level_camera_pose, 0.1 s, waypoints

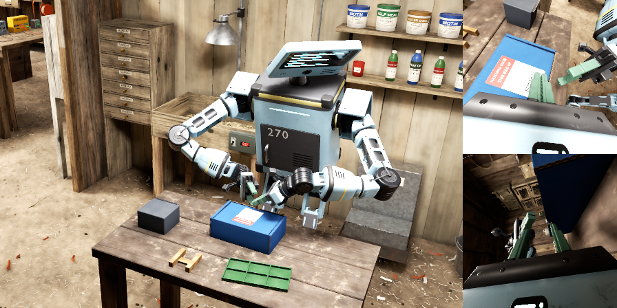R 122 935 1703, 22 -1 -97, 1 100 0, 43. L 128 912 1629, -75 60 27, 34 0 94, 1. Base. Camera 1032, 2 40 91, 100 -4 0
R531734676522499403501600500043 L532728657425560527534500594001 B500500500

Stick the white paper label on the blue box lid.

R526726683522499403501600500050 L539720657426561528534500594041 B501500500
